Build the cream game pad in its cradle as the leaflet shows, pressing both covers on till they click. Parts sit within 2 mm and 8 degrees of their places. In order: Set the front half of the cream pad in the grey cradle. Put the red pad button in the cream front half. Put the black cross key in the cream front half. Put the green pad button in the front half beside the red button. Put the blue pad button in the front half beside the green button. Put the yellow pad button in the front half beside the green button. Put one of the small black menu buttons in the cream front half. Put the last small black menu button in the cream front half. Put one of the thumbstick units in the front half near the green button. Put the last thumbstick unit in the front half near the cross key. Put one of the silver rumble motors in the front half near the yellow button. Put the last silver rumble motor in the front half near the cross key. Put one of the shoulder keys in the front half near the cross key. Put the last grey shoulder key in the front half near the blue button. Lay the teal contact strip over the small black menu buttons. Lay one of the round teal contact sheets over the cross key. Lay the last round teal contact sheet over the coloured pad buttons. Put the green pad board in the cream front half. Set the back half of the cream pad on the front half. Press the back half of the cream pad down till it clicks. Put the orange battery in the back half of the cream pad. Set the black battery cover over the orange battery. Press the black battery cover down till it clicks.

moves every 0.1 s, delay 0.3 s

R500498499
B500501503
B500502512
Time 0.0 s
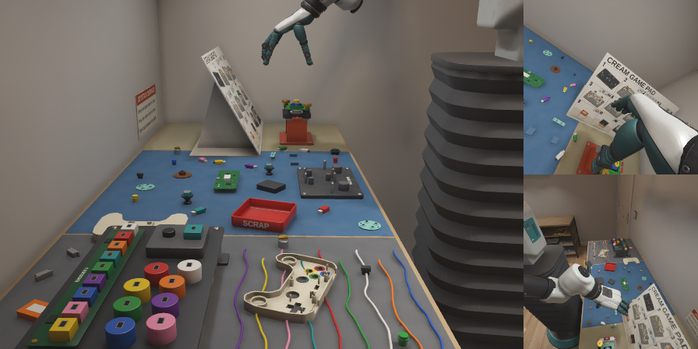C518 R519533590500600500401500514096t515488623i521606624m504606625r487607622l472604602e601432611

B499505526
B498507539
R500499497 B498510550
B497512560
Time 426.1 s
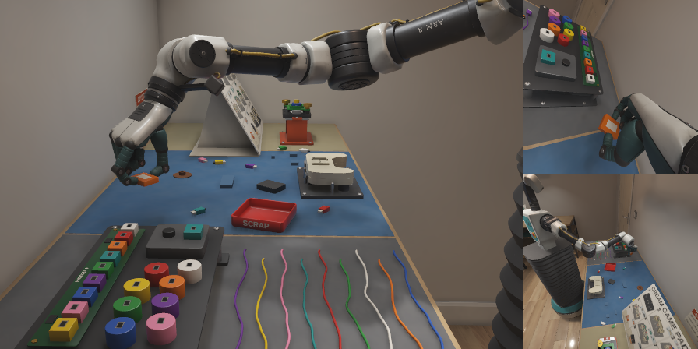C518 R454571454496600503434500424016t517525606i517567608m506545566r490542558l479541553e545523486

B472515420
B472514423
B474513428
Rt499502499 B477512434
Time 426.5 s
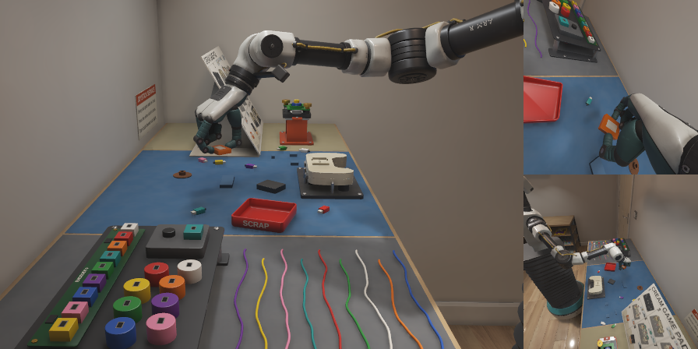C518 R484571500497600504418500442016t517525606i517567608m506545566r490542558l479541553e579523509

B480510442
B483508453
B486506463
B490505474
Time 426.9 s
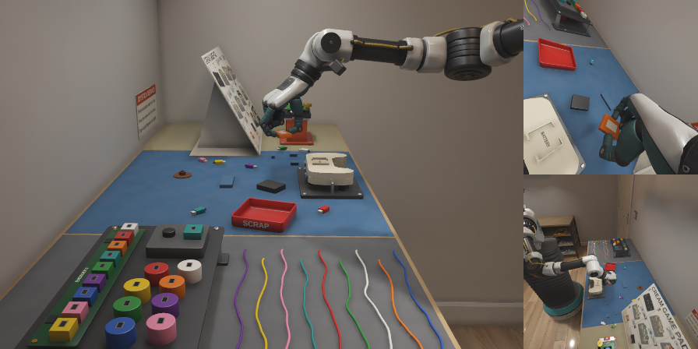C518 R517571532498600504408500460016t517525606i517567608m506545566r490542558l479541553e613523522

B495502485
hold
hold
hold
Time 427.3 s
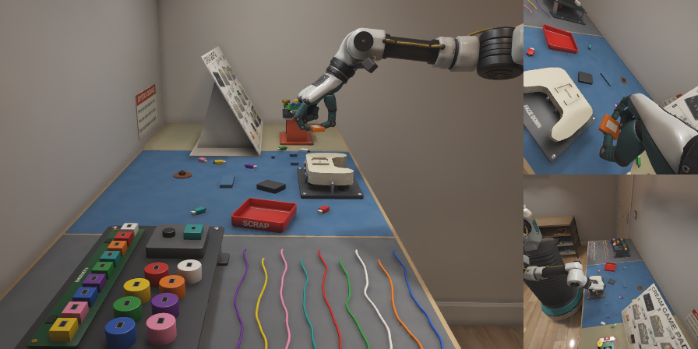C518 R535571545498600505405500469016t517525606i517567608m506545566r490542558l479541553e633523526

hold
hold
hold
hold
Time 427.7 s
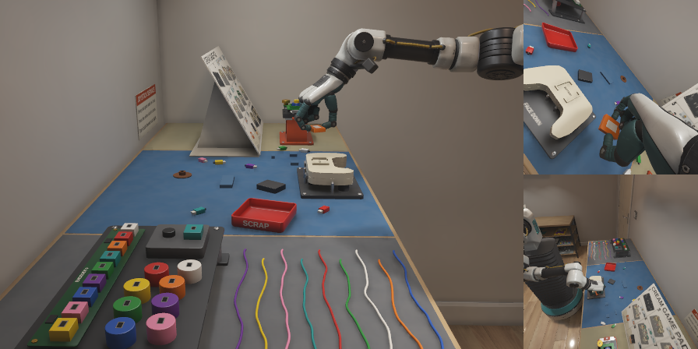C518 R535571546499600505405500469016t517525606i517567608m506545566r490542558l479541553e634523527

hold
R501500490500503500500
R501503479500506500500
R502506466500511500500
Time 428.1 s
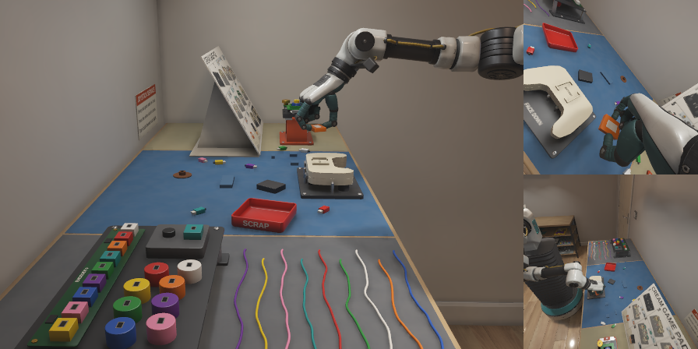C518 R535571545498600505405500469016t517525606i517567608m506545566r490542558l479541553e634523527

R502508457500515500500
R502510454500518500500
R501511455500518500500
R500510463500514500500
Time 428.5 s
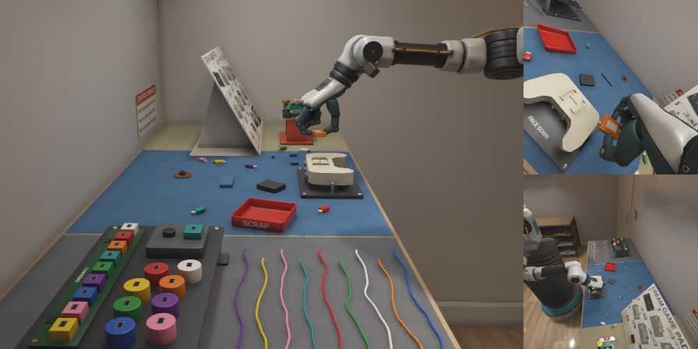C518 R535573537499600505402500479016t517525606i517567608m506545566r490542558l479541553e637523528

R500509470500510501500
R501508480500506500500
R501507488
R500504495
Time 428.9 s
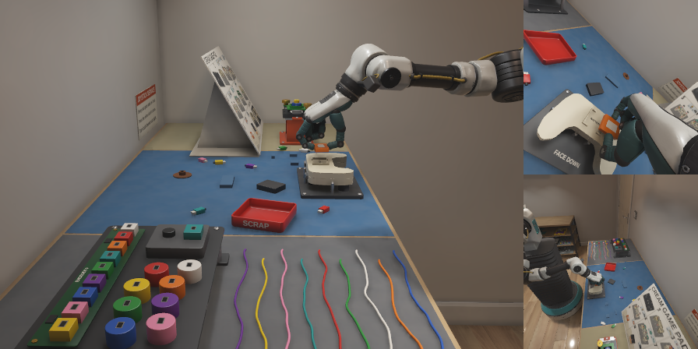C518 R535577522500600505400500498016t517525606i517567608m506545566r490542558l479541553e640535523

hold
R501500499
hold
hold
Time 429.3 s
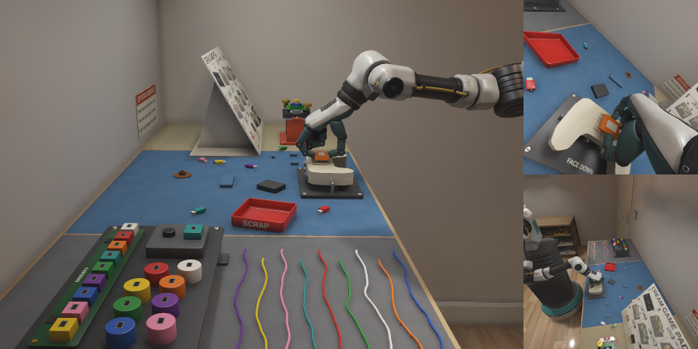C518 R535580517500600505400500504016t517525606i517567608m506545566r490542558l479541553e639542518

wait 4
R500498500
hold
hold
hold
R499499498
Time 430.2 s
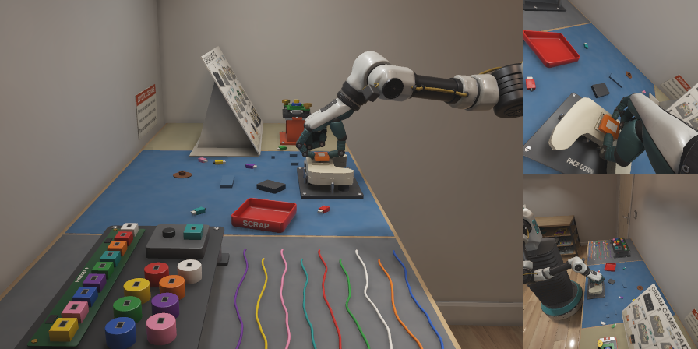C518 R535581517500600505400500503016t517525606i517567608m506545566r490542558l479541553e639542518

R498499498
hold
R499499499
hold
hold
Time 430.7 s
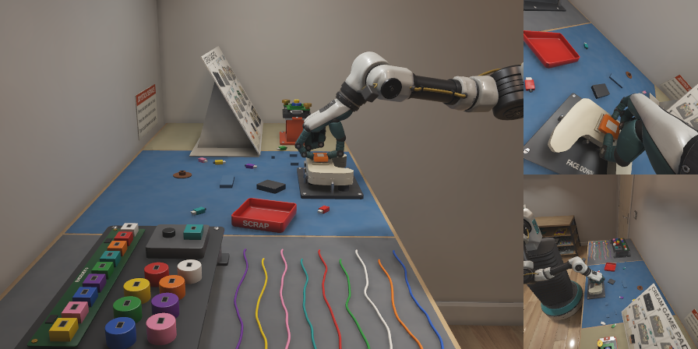C518 R534581517501600505400500503016t517525606i517567608m506545566r490542558l479541553e638543517

hold
R502500499
R502502498501501501500
R502503499
R501502499
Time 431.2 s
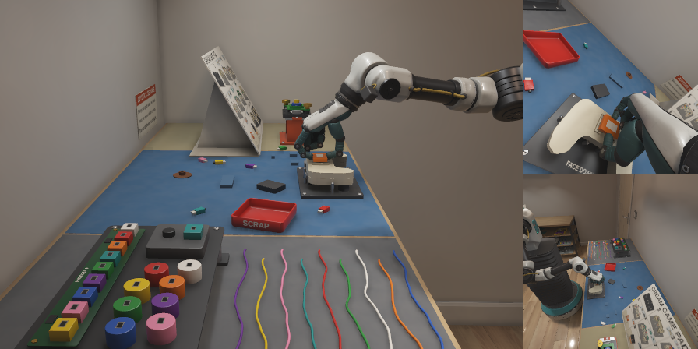C518 R534581517501600505400500503016t517525606i517567608m506545566r490542558l479541553e638543516

R500500500
R500499499
hold
hold
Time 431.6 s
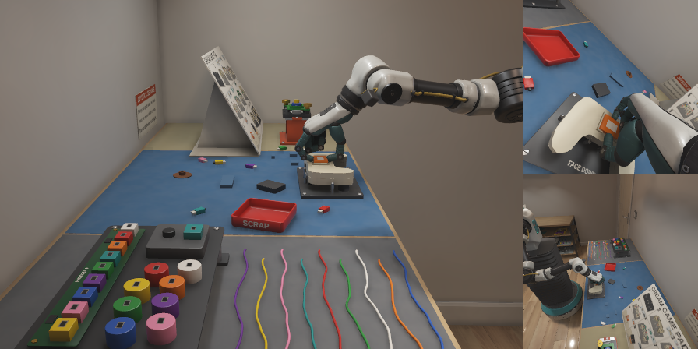C518 R534583517500600506400500504016t517525606i517567608m506545566r490542558l479541553e639544516

Rt500501500i501497499
Rt500499500i500499500
Rt500498500i500502500
Rt500497500i500503500
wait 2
Rt500501500
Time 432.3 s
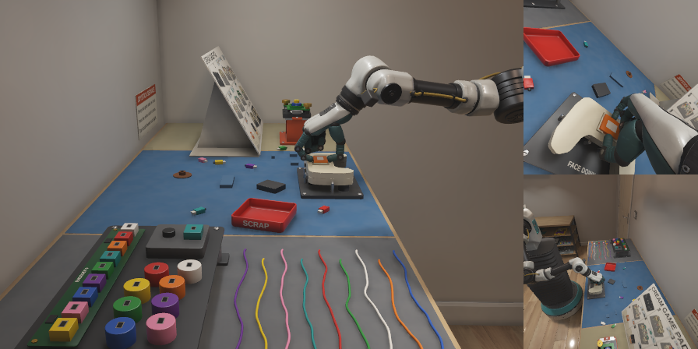C518 R534583517500600506400500504018t517524607i517568608m506545566r490542558l479541553e639545515

Rt500501500i499501500
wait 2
R501495499
R501491499
R501489499m500500502r500500502l500500502
R500491499m500499505
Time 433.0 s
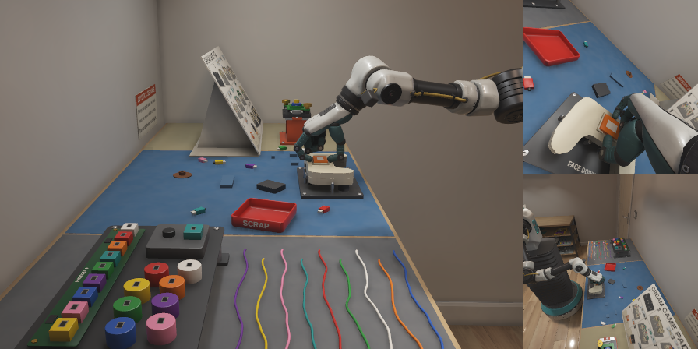C518 R534583517500600506400500504020t517523607i517570608m506545566r490542558l479541553e639545515

R500493499m500500506l501497503
R500494499m500499505r500500502l501498503
R501495499m500500503l500500503
Rm500500502r500500502l500500503
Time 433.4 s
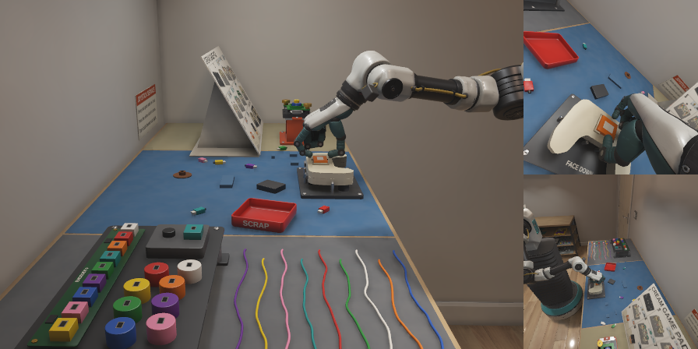C518 R534580517500600506400500504020t517523607i517571608m506544568r490542560l478541554e639543517

Rr500500502
Rm500500501
Rr500500502l500500501
B502496500
B508485499
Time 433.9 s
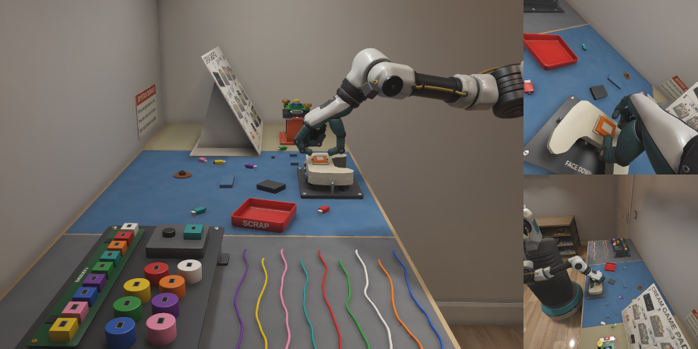C518 R534579517500600505400500504019t517523607i517571608m506544574r490541563l479539559e639542517

Rr500499501 B516471499
R497502503499500499500 B522459498
Rr500499501 B524454498
B523456498
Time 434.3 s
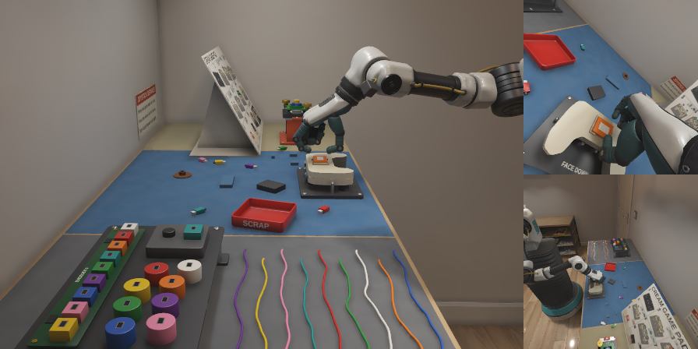C518 R533578519499600506400499504019t517523607i517571608m506544574r490541565l478539559e637542519

B519465499
B510482499
R505493493
hold
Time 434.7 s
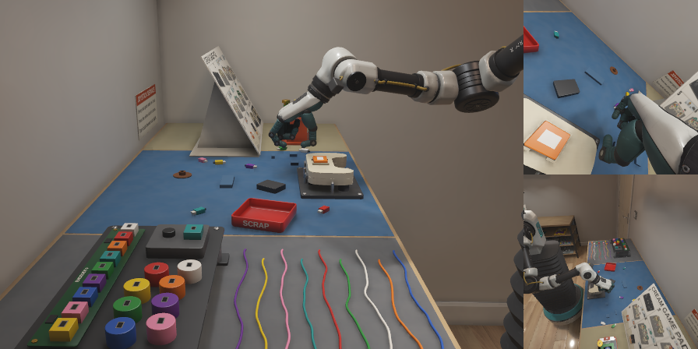C518 R519580539501600504400500505019t517523607i517571608m506544574r490540566l478539559e625542535

hold
hold
hold
hold
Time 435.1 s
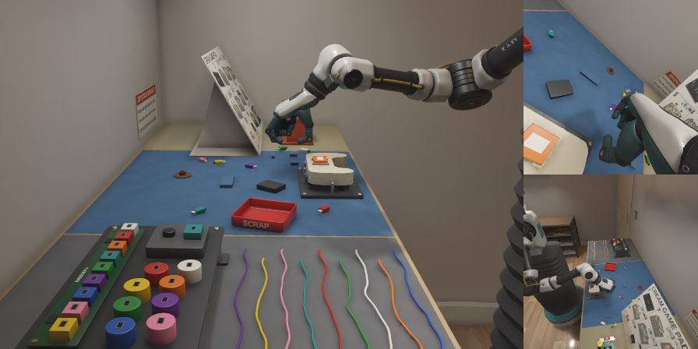C518 R519578539500600506400500505019t517523607i517571608m506544574r490540566l478539559e623542540

hold
hold
hold
hold
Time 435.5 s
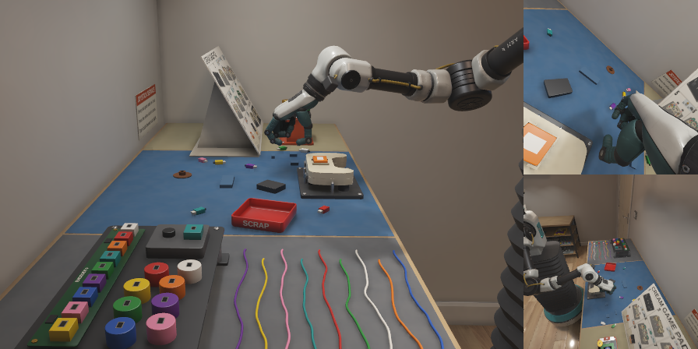C518 R518579540500600505400500505019t517523607i517571608m506544574r490540566l478539559e622542539

R500499498500499500500
R496499488500493500500
R492499475499486500500
R488499464499476499500
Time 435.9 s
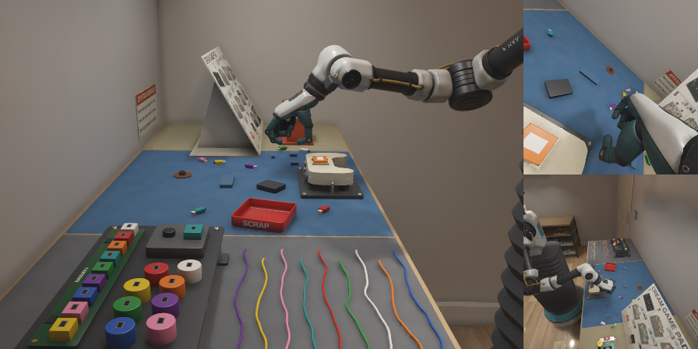C518 R518579540500600505400500505019t517523607i517571608m506544574r490540566l478539559e622542539

R486500460499469499500
R486501459499465499500
R487502462498464499500
R487505462498464499500
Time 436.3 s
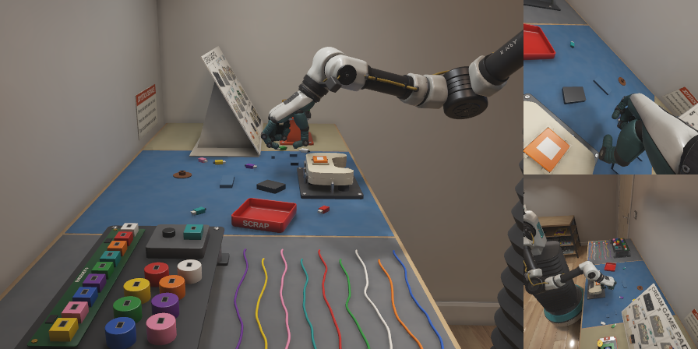C518 R516579532500600504401501488019t517523607i517571608m506544574r490540566l478539559e618546535

R487510463498465500500
R490518467498470500500
R493523476498478500500t499495500i499506500
R497522487499488500500t499493500i499507500
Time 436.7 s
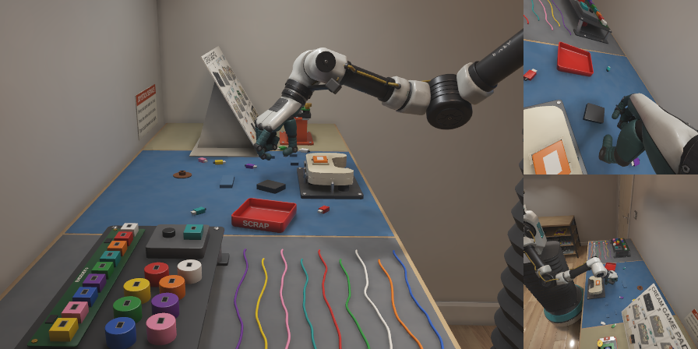C518 R509581516500600502420501440019t517523607i517571608m506544574r490540566l478539559e606549524

R500516495
R501508500
R501503500
hold
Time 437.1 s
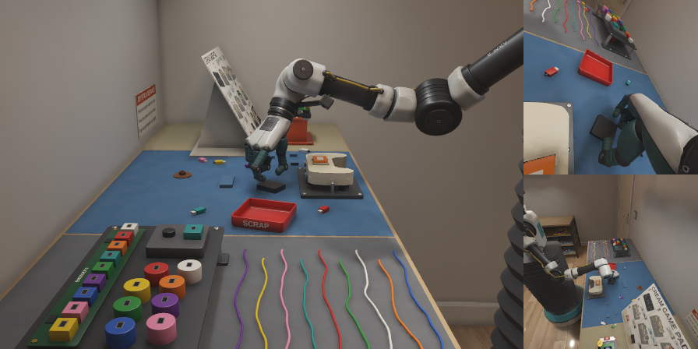C518 R506590507500600500439500421027t516518607i516576608m506544574r490540566l478539559e597550514

hold
hold
R502502499
R502506498500499500500
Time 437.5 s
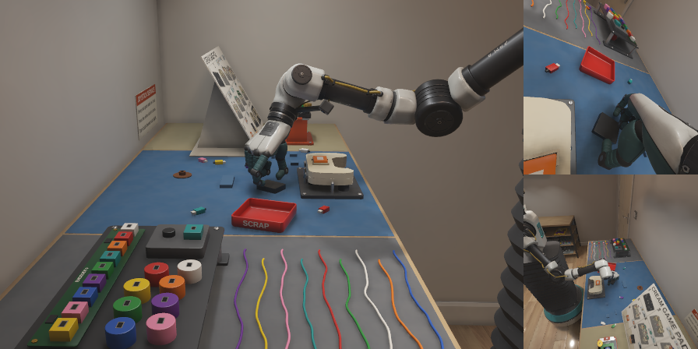C518 R506592508500600500439500421030t516516607i516578608m506544574r490540566l478539559e596550513

R502507498
R501504499
R501502500
R501501500
hold
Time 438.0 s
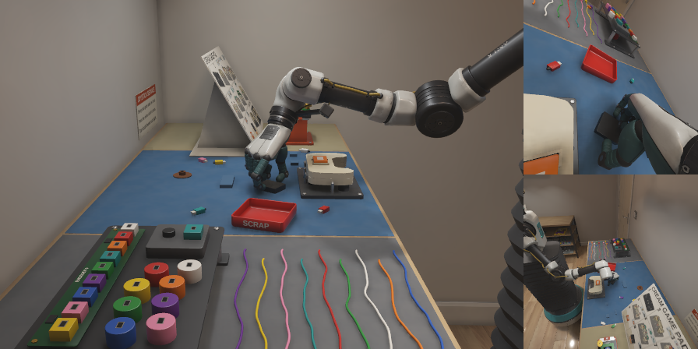C518 R506594507500600500439500420030t516516607i516578608m506544574r490540566l478539559e596551512

hold
Rt501505500i501495500
hold
Ri501495500
R501498499t500501500i500499500
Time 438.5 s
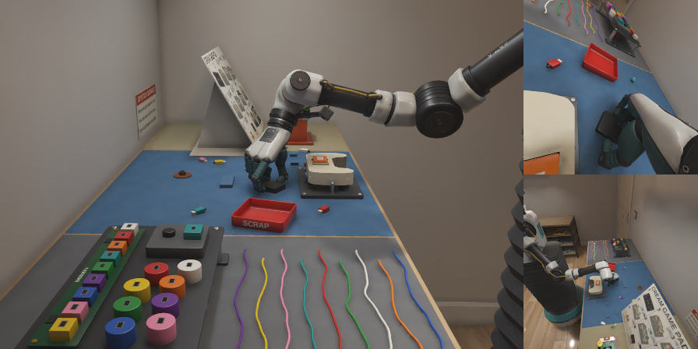C518 R506596507500600500439500421029t516516607i516578608m506544574r490540566l478539559e596551512

Rt499501499i500498499m500500499r500500499l501500499
Ri500497499m500500497r500500497l501500497
Rt500502499i500496499
Rm500500497r500500497
Rt501503499m500500497r500500497l500500498
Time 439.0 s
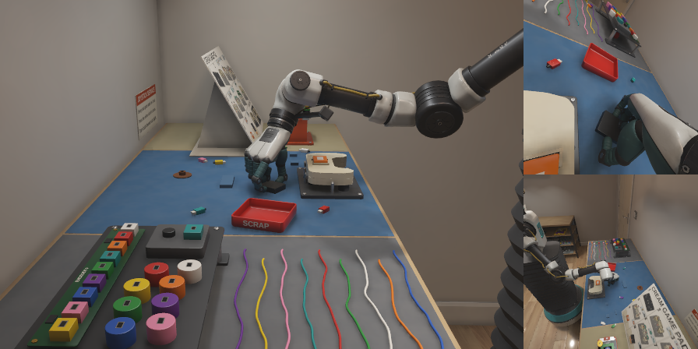C518 R506596507500600500439500421024t516520607i517574608m506544574r490540565l479539559e596551512

R501495499m500500497l500500498
R501492499m500500497r500501498l500501498
R501489499
R502487499
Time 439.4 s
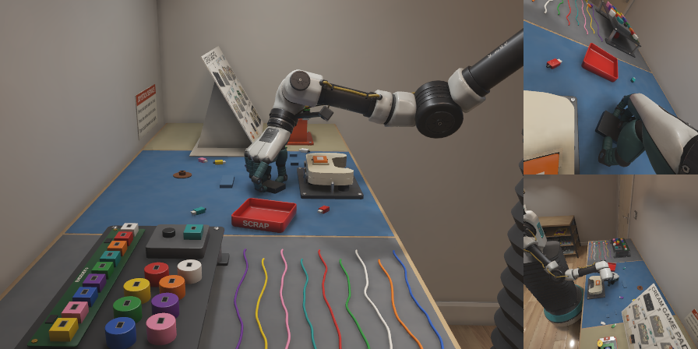C518 R506596507500600500439500421023t517520606i517573607m506544570r490540562l479539556e596551512

R502487500i501496499m500500499r499501499
R501489500
R501492499
R501494498
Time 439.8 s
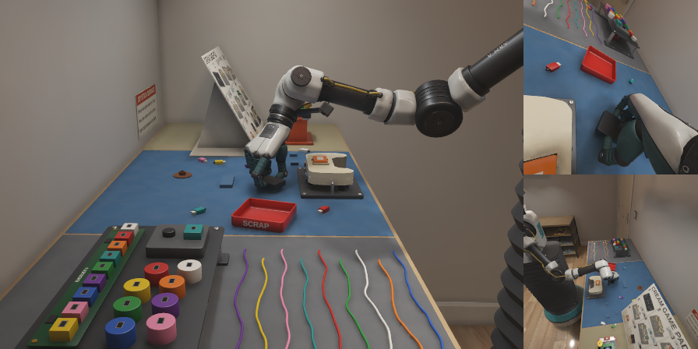C518 R506593507500600500439500421023t517520606i517573608m506544567r491541560l479540554e596551513

R501496499
hold
hold
hold
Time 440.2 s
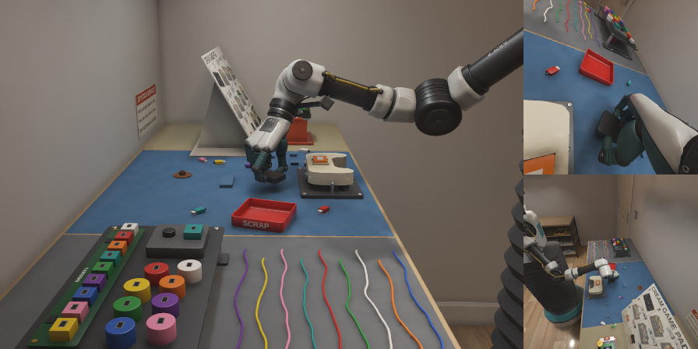C518 R506590507500600500439500421023t517520606i517573608m506544566r490541559l479540554e596550513

R504487500501504500500
R509476502501509500500
R518471506501519500500
R527476509500528500500
R532483509500533500500
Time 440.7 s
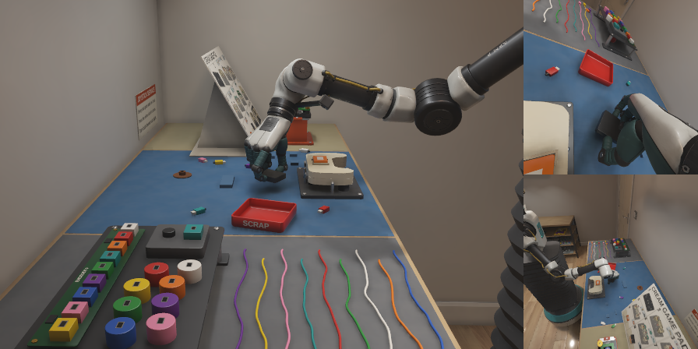C518 R506589507500600500438500421023t517520606i517573608m506544566r490541559l479540554e597550514

R532488509500535500500
R531492508500535500500
R532494509500535500500
R533496509500532500500
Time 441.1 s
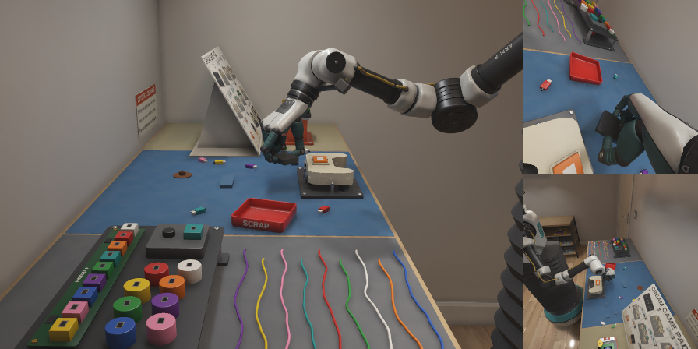C518 R514580510500600501419501441023t517520606i517573608m506544566r490541559l479540554e611551526

R532498510500527500500
R525501507500518500500
R516503504500509500500
R507503501
